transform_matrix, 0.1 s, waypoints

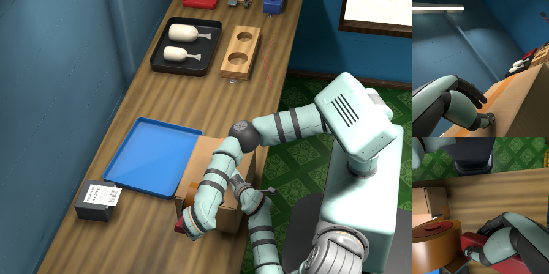R 443 50 266, 60 -69 -41, -21 36 -91, 15, tips 19 26 105, 18 55 105, 3 51 103. L 388 -205 164, 36 -51 -78, -67 45 -60, 18, tips 14 -24 104, 18 -56 105, 3 -55 106. Base. Camera 68 881 1585, 23 -64 -73, -96 -29 -5
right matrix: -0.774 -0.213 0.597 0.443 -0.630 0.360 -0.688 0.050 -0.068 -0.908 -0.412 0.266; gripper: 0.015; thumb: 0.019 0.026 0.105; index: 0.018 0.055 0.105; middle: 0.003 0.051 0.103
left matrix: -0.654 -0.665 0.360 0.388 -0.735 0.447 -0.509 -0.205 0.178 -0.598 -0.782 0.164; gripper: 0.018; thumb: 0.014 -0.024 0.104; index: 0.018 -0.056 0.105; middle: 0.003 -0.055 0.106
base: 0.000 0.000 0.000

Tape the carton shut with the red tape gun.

right matrix: -0.746 -0.252 0.617 0.444 -0.666 0.267 -0.697 0.049 0.011 -0.930 -0.367 0.267; gripper: 0.001; thumb: 0.011 0.052 0.093; index: 0.017 0.037 0.098; middle: 0.004 0.043 0.100
left matrix: -0.648 -0.670 0.363 0.388 -0.742 0.449 -0.497 -0.205 0.170 -0.592 -0.788 0.157; gripper: 0.046; thumb: 0.014 0.002 0.105; middle: 0.003 -0.055 0.105
base: 0.000 -0.001 0.000
